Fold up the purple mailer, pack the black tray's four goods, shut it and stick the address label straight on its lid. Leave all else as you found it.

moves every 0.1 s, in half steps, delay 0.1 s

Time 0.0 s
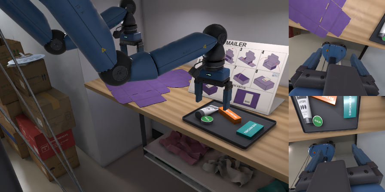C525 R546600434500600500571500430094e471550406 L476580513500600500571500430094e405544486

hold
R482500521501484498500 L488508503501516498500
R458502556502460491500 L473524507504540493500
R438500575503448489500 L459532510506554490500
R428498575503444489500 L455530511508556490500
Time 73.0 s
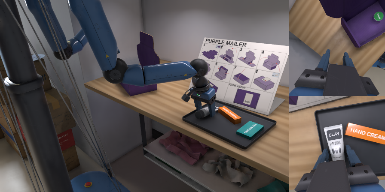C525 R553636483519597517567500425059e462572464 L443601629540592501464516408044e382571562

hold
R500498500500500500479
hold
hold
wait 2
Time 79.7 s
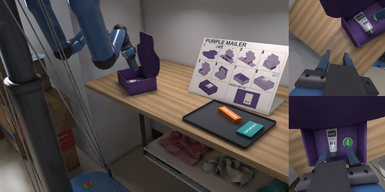C525 R477611575522597513548501413054e449569491 L443601630540592501464516408044e382571562

R592498404498460499500
R590500406498460499500
R589502408500460500500
R588502406500460498500
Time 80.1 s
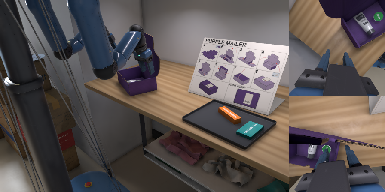C525 R495610557518597518570501429054e450572478 L443601629540592501464517408044e382571562

R588500406500460498500
R588500406500460498500
R590502406498462499500
R590502406498462499500
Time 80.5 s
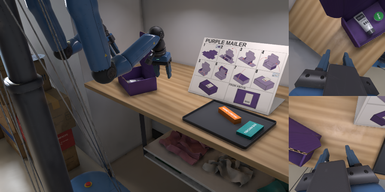C525 R517611534511597524590500457054e451573470 L443601630540592501464516408044e382571562

R589500408500460498500
R588502406500460500500
R588502406498460500500
R590500406498460499500
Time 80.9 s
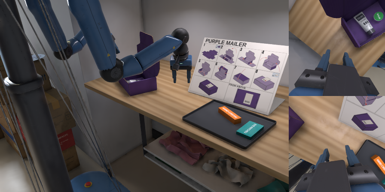C525 R534611516504596526599501483054e458572470 L443601630540592501464516408044e382571562

R590500406498460499500
R588500405498460499500
R588500405498462499500
R586506407498468500500
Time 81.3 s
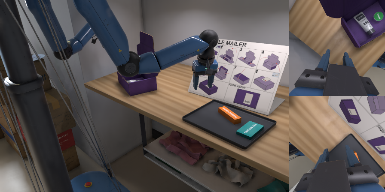C525 R556611492495596526598500518054e480566467 L443601630540592501464516408044e382571562

R585516409498474500500
R578528415500484498500
R568536426500494498500
R541524455498498499500
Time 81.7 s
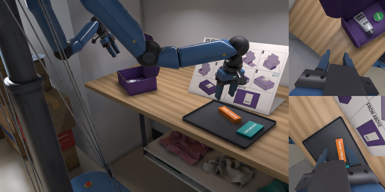C525 R572616475492596526595500530054e495558462 L443601630540592501464516408044e382571562

hold
hold
hold
hold
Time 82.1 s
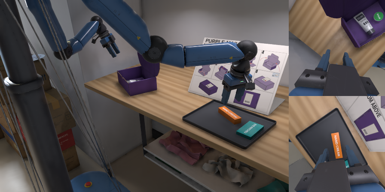C525 R575618472492597525595500531054e500554460 L443601630540592501464516408044e382571562

hold
R500532502500500500491
R499560502
R499560502
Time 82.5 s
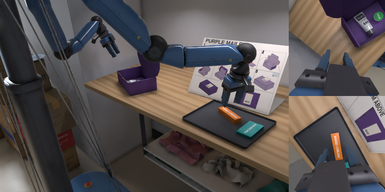C525 R575623472492597525595500531054e500553460 L443601629540592501464517408044e382571562

R500548502
R498544500
R500538500
R500522500
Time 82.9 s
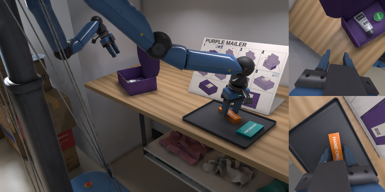C525 R574635472492597525595500531045e505550460 L443601630540592501464516408044e382571562

R500506500
hold
hold
R500500500500500500478
hold
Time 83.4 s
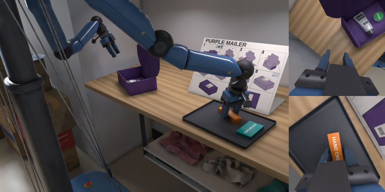C525 R575636472492597525595500531045e505549460 L443601629540592501464516408044e382571562

hold
hold
R498498499
hold
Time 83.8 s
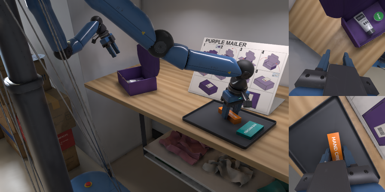C525 R575636472492597525595500531034e505549460 L443601629540592501464516408044e382571562

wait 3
R500500500500500500490
hold
hold
R500498500
hold
hold
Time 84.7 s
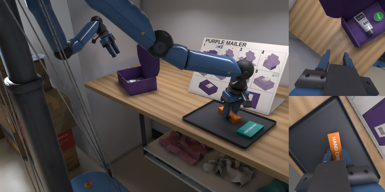C525 R574636472492597525595500531030e505549460 L443601630540592501464516408044e382571562

hold
R500462502
R497424505
R479412522
R460418540500502502500
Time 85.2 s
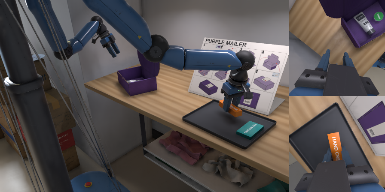C525 R573623474493597524595499531030e498555461 L443601629540592501464516408044e382571562

R438434558500512502500
R419452573500526502500
R404474581500540502500
R397490583502550501500
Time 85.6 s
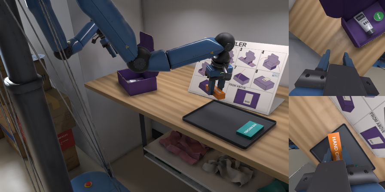C525 R559612487496597525599500517030e485563465 L443601630540592501464516408044e382571562

R394498581502554501500
R394498579502554501500
R394500579502554500500
R394500579500554500500
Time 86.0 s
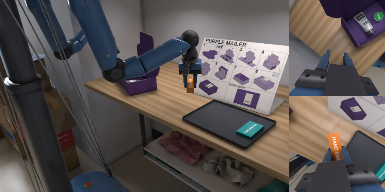C525 R536611505507597525597499476030e461572467 L443601630540592501464516408044e382571562

R394498579500554502500
R396498579502556501500
R396500579502556501500
R394500579502554501500
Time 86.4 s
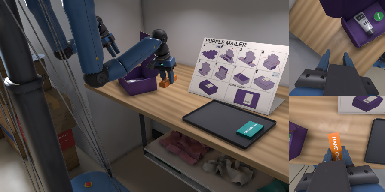C525 R510611524518597519575499434030e442574462 L443601630540592501464516408044e382571562

R394500579502554501500
R396500579502552501500
R407502584500544502500
R420502596500536502500
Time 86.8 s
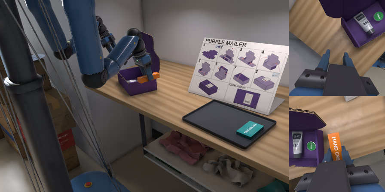C525 R490611540523596512548499412030e443574461 L443601629540592501464517408044e382571562

R437504604500522502500
R452506608500508502500
R461506612
R465506611
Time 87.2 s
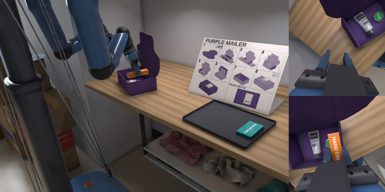C525 R477612563524597509535499406030e447572478 L443601630540592501464516408044e382571562

R467506611
R468506613502500500500
R466506613
R467506609
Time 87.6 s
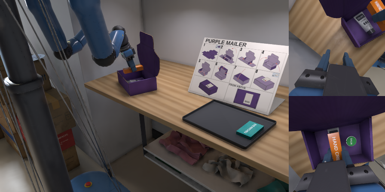C525 R469614590525597509535499406030e447563506 L443601629540592501464517408044e382571562

R479502573
R493498529
hold
hold
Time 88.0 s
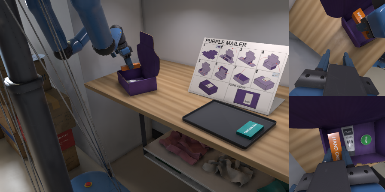C525 R466615600525597509535500406030e446557515 L443602630540592501464516408044e382571562

hold
hold
R502532501
R507566502
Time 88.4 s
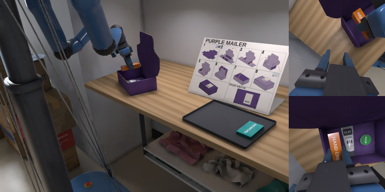C525 R466618600524597509535500406030e447557515 L443601629540592501464516408044e382571562

R506578501
R504574501
R504560499
R502542500
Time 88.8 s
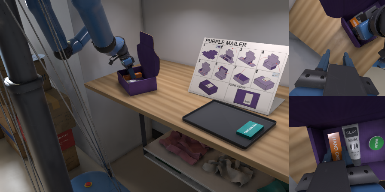C525 R468633600525597509535499406030e447555517 L443601630540592501464516408044e382571562

R500520500
hold
R500500500
hold
hold
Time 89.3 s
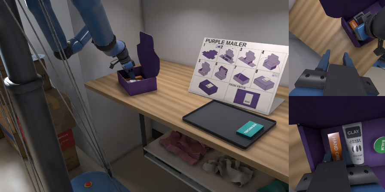C525 R468637600524597509535500406030e447554519 L443601630540592501464516408044e382571562

R500498500500500500511
R500496500
R500496500
R498488500
R493452498
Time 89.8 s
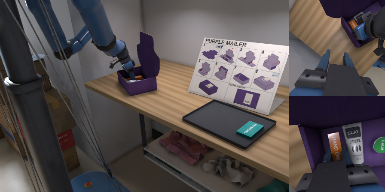C525 R468636600524597509535500406037e447554519 L443601630540592501464516408044e382571562

R490414494
R493396489
R501400479
R528434448498498500500
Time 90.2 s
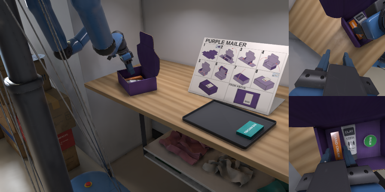C525 R466620599524597510535501407041e447558514 L443601630540592501464516408044e382571562

R560468417498494500500
R577490401498494500500
R580498396500494498500
R579502394500494498500
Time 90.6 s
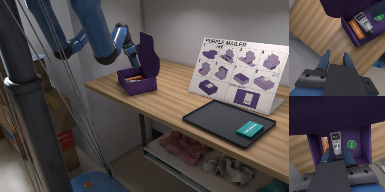C525 R477610584523597510539501408041e450566500 L443601630540592501464516408044e382571562

R580502396498494499500
R580500398498494499500
R580502398500494500500
R580502396500494500500
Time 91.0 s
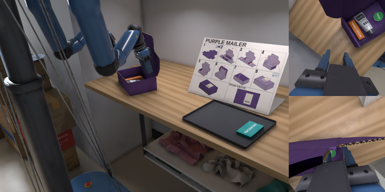C525 R497610558523597512544500410041e451572478 L443601630540592501464516408044e382571562

R580502396498494499500
R580500396498494499500
R578500399500494498500
R578502399500494498500
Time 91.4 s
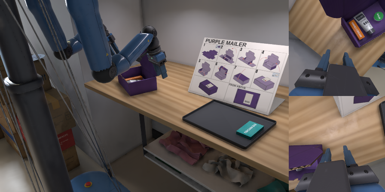C525 R512610538522597513548500412041e450573471 L443601629540592501464516408044e382571562

R578502397498494499500
R580500396498494499500
R582500398500494498500
R580502398500494498500
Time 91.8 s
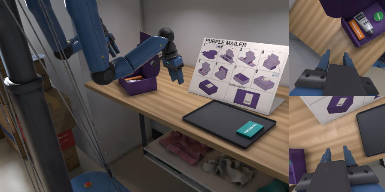C525 R532611513522597514553501415041e452573467 L443601630540592501464516408044e382571562

R580502396498494500500
R580500396498494500500
R580500398498494499500
R580500398498494499500
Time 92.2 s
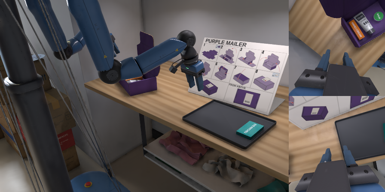C525 R547611493521597515557501418041e459572466 L443601630540592501464516408044e382571562

R580500396500494498500
R580500396500494498500
R580502396498494500500
R576508399498494500500
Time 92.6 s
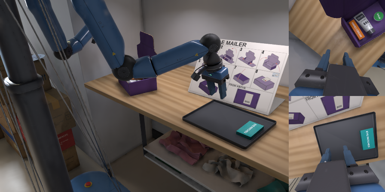C525 R567611467520596516561500421041e478567460 L443601630540592501464516408044e382571562

R575514403
R571526411500498498500
R561534421
R534524453
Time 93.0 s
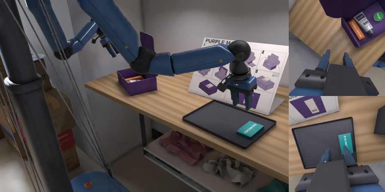C525 R581615449520597517564501423041e491560454 L443601629540592501464516408044e382571562

R511506485
hold
hold
R500500500
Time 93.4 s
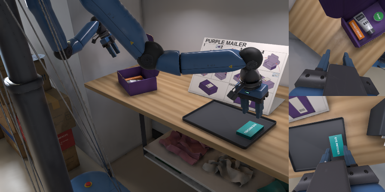C525 R585618443520596517564500423041e496556451 L443601629540592501464516408044e382571562

hold
R490518511494500508524
R474546535484498518500
R469558542482498521500
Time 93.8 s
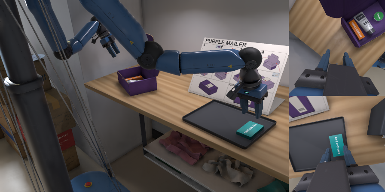C525 R584620444518597515564500423041e496556452 L443601629540592501464517408044e382571562

R476552528487498513500
R489542513493500506500
R495536505499500502500
R497524503
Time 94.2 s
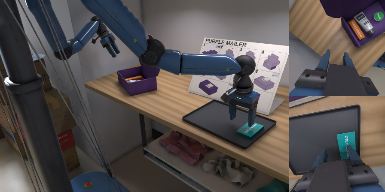C525 R579631451507600505565499424065e498555456 L443602630540592501464516408044e382571562

R492510508
R490494511
R494474508
R503458497503500497500
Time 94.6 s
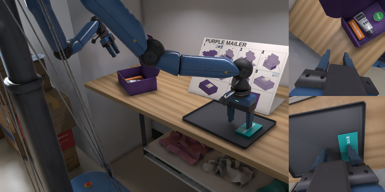C525 R578633452507600505565499424065e497556457 L443601629540592501464517408044e382571562

R513454485508500492500
R522458472513500487500
R528464462516500482500
R523476470513500485500
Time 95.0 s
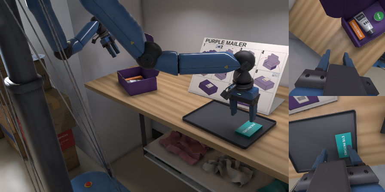C525 R581624449513599511565500424065e495557455 L443601630540592501464516408044e382571562

R513490487506500492500
R503498497
hold
hold
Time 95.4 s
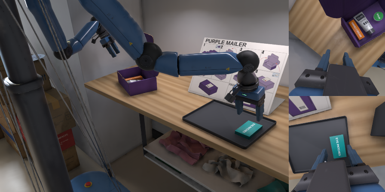C525 R584621445520597517565500424065e494557452 L443601629540592501464517408044e382571562

R501524496
R502548493
R502550493
R501540498
